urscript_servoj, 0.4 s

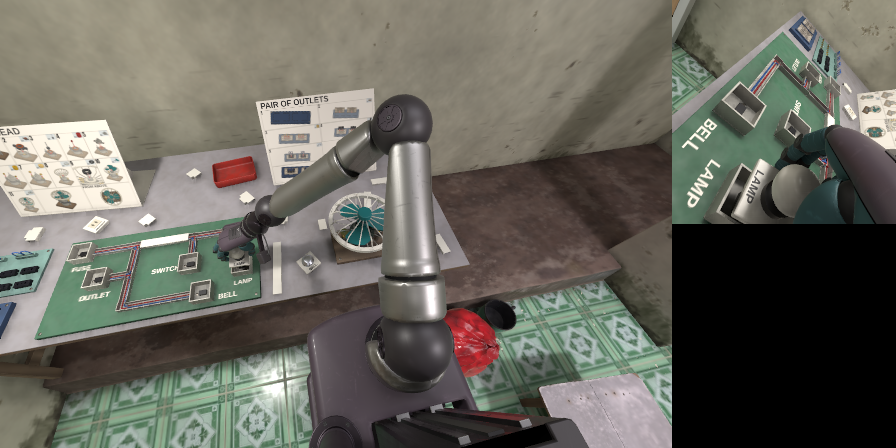R joints 8 59 52 108 -41 5 -35, 416 354 905, 11 11 -99, 0 99 11, 53, tips 15 12 124, 24 80 126, 7 81 125, -10 43 56, -22 42 51. Torso joints 734. Base. Camera 11 142 1607, 54 -11 -84, -20 -98 0
servoj([0.1432, 1.0297, 0.9122, 1.8881, -0.7118, 0.0917, -0.6111])
rq_move(113)
set_thumb([0.015, 0.012, 0.124])
set_index([0.024, 0.080, 0.126])
set_middle([0.007, 0.081, 0.125])
set_ring([-0.010, 0.043, 0.056])
set_little([-0.022, 0.042, 0.051])
set_torso([0.734])
set_base([0.000, 0.000, 0.0000])

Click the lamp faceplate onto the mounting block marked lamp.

servoj([0.0895, 1.0329, 0.8633, 1.8855, -0.7099, 0.0346, -0.5929])
rq_move(154)
set_thumb([0.016, 0.027, 0.122])
set_index([0.024, 0.072, 0.124])
set_middle([0.006, 0.074, 0.124])
set_little([-0.021, 0.042, 0.050])
set_base([0.000, 0.000, -0.0001])
